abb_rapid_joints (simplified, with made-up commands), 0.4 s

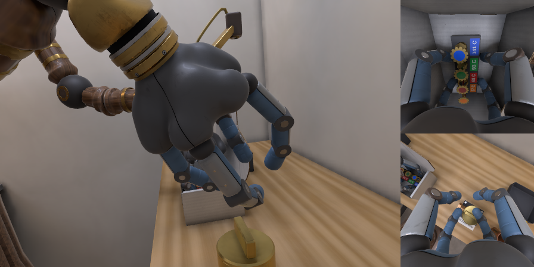R joints 35 5 -9 108 32 -89 85, 660 -368 207, 53 31 -79, -12 -89 -44, 46, tips 0 -33 179, 33 0 179, 0 33 179, -33 0 179. L joints -21 21 -6 69 2 -90 72, 640 -17 24, 0 0 -100, -70 -71 0, 85, tips 0 53 177, 53 -2 177, 3 -52 178, -52 3 178. Torso joints 617. Base. Camera 575 -656 319, 10 98 -19, 99 -12 -11
T_ROB_R: MoveAbsJ [34.9,4.8,-8.9,107.7,31.6,-88.9,84.9], v10, fine, tool0;
T_ROB_R: g_MoveTo 45.7;
T_ROB_R: Set_thumb [0.0,-32.6,179.0];
T_ROB_R: Set_index [32.7,0.0,178.6];
T_ROB_R: Set_middle [0.0,32.7,178.6];
T_ROB_R: Set_ring [-32.7,0.0,178.6];
T_ROB_L: MoveAbsJ [-21.1,21.2,-5.6,68.5,1.8,-89.6,71.6], v10, fine, tool0;
T_ROB_L: g_MoveTo 85.3;
T_ROB_L: Set_thumb [0.0,53.0,177.3];
T_ROB_L: Set_index [53.3,-2.4,177.4];
T_ROB_L: Set_middle [3.0,-52.0,177.7];
T_ROB_L: Set_ring [-52.4,2.6,177.8];
Set_torso [617.1];
Set_base [0.0,0.0,0.0];

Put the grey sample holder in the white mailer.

T_ROB_R: g_MoveTo 46.0;
T_ROB_R: Set_index [33.0,0.0,179.3];
T_ROB_R: Set_middle [0.0,33.0,179.3];
T_ROB_R: Set_ring [-33.0,0.0,179.3];
T_ROB_L: MoveAbsJ [-21.0,20.3,-5.4,79.1,1.8,-99.1,71.6], v200, fine, tool0;
T_ROB_L: g_MoveTo 86.6;
T_ROB_L: Set_thumb [0.0,53.7,178.3];
T_ROB_L: Set_index [54.3,-2.4,178.4];
T_ROB_L: Set_middle [2.6,-52.1,177.6];
T_ROB_L: Set_ring [-53.1,2.1,178.3];
